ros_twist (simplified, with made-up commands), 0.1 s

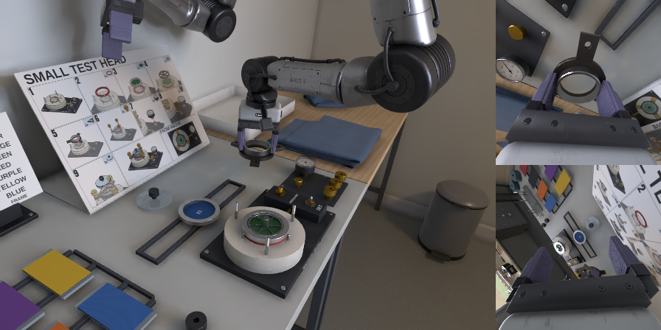R 375 42 315, 3 54 -84, 37 -79 -50, 94. L 72 23 87, 0 0 -100, 98 -20 0, 67. Base. Camera 204 797 464, -13 -87 -49, -99 11 6

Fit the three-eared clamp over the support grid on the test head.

right_twist: {linear: {x: 0.000, y: 0.000, z: 0.000}, angular: {x: 0.00, y: 0.00, z: 0.00}}
right_gripper: {position: 0.094}
left_twist: {linear: {x: 0.015, y: 0.215, z: 0.094}, angular: {x: -0.01, y: -0.01, z: -1.64}}
left_gripper: {position: 0.055}
cmd_vel: {linear: {x: 0.000, y: 0.000}, angular: {z: 0.00}}
